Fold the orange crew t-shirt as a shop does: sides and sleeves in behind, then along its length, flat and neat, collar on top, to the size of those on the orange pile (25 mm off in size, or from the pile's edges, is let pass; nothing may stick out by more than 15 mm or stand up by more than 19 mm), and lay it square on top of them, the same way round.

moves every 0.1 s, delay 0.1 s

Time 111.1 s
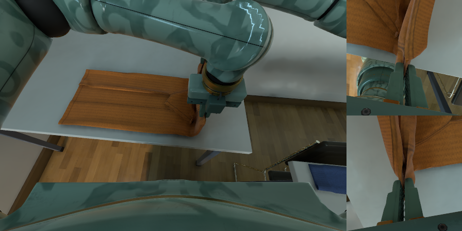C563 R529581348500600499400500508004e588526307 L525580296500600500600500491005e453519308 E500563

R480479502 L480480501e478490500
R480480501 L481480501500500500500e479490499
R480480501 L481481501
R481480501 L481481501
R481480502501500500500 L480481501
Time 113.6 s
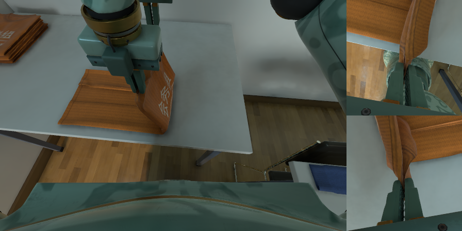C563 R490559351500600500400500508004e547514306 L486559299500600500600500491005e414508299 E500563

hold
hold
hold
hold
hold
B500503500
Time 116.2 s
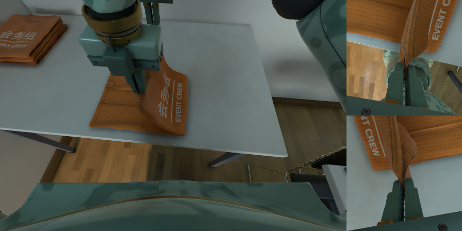C563 R491559351500600500400500508004e548514306 L487559299500600500600500491005e414508299 E500563

R504500499 L504500499 B500505499
R504500499 L505500499 B500506499
R505500499 L505499499 B500506499
R506499499 L506499499 B500507499
R507499499500499500500 L508499499500499500500 B501508499
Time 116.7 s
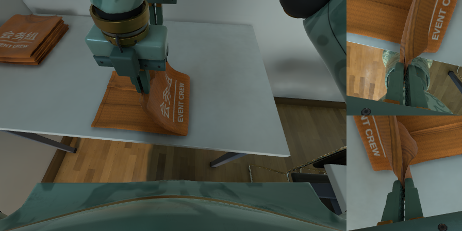C563 R493559350500600500400500508004e551514307 L489559299500600500600500491005e417508300 E500563

R507499499 L508500499 B501509498
R508499500 L508500499 B500510498
R509499499 L509499499 B500511498
R510499498 L510499498 B500511498
R510500499 L511500499 B500512498
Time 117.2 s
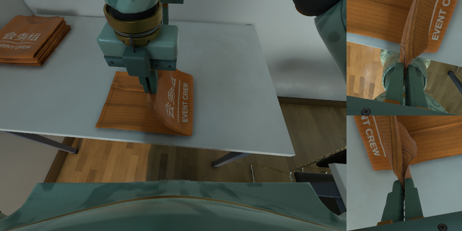C563 R498559350500600500400500507004e556514308 L494559299500600500600500492005e422507302 E500563

R511500500 L512500499500499500500 B500513498
R511499499500499500500 L512499498 B501514498
R512499499 L512499498 B501514498
R513499499 L514500499 B501515497
R513499499 L514500499 B500515497
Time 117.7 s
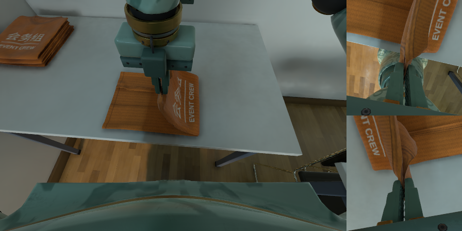C563 R504559350500600500400500506004e563513308 L500559298500600500600500493005e428505303 E500563

R513499499 L514499499500499500500e514503504 B500516497
R513499498500499500500 L514499498e513501503 B500516497
R514500499 L515500499e514499502 B501517497
R515499499 L516499499501499499500e514498501 B501517497
R514500499 L516500499e514501502 B501517497
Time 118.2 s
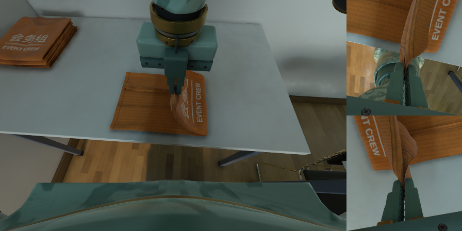C563 R511559350500600500400500505004e570513308 L508559298500600500600500494005e436505304 E500563

R514499499 L515499499 B500518497
R515499499500499500500 L516499499500500500500 B500518497
R515499499 L516499498 B501518497
R516499499 L516500499500499500500 B501518497
R516500500 L516500500 B500518496
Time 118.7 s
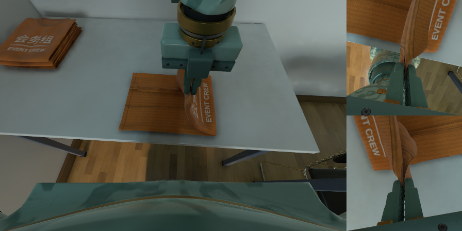C563 R519559350499600500400499504004e577513307 L516559298500600500600500495005e444505305 E500563

R515499499499499499500 L516500499 B500518497
R515499499 L516499498 B501518497
R514500499 L516499499500499499500 B501518497
R515500500 L516500500 B501518497
R515499499501499500500 L516499499500499500500 B500518497
